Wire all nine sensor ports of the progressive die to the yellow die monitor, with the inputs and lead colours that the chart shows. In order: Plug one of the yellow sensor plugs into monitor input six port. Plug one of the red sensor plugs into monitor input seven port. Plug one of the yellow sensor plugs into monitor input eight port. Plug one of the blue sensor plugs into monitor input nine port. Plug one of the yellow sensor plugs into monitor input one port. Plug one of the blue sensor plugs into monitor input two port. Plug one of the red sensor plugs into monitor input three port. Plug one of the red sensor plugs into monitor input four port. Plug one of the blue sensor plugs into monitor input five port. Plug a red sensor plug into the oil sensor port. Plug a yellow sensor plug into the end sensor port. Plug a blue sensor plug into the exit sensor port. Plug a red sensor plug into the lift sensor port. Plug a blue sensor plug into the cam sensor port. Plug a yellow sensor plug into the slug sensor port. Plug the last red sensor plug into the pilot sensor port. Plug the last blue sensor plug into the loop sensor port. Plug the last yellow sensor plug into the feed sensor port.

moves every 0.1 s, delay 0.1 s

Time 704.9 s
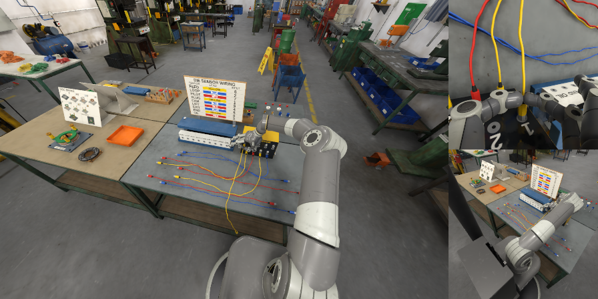C548 R535692431460591513412458523000t500487658i530595676m500510661r470596676e579585335

hold
hold
hold
hold
hold
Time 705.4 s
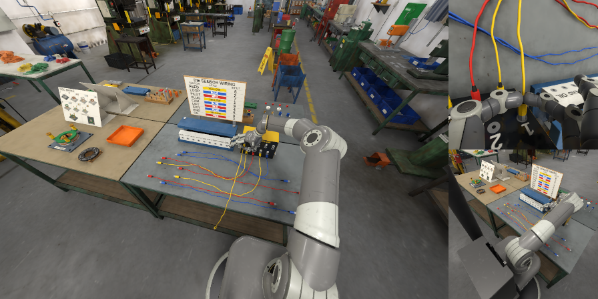C548 R535692431460591513412458523000t500487658i530595676m500510661r470596676e579585335

hold
hold
hold
hold
hold
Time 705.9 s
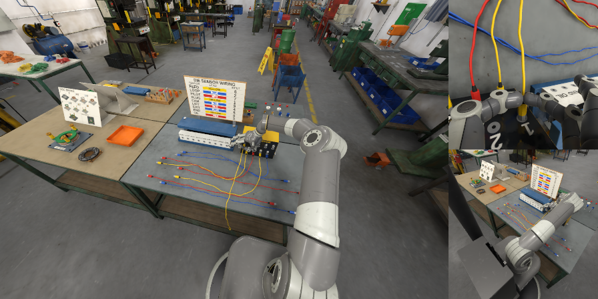C548 R535692431460591513412458523000t500487658i530595676m500510661r470596676e579585335

hold
hold
hold
hold
hold
